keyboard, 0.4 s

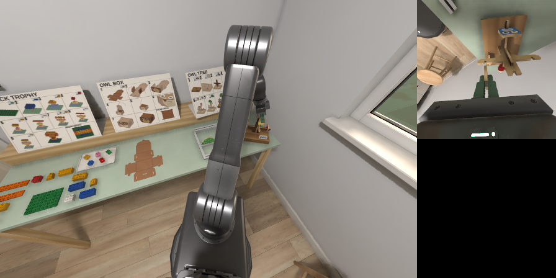R 315 517 632, 37 93 -7, 19 0 98, 6. Base. Camera 711, 0 73 68, 100 0 0

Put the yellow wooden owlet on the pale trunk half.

> a1 f5 s1 x6
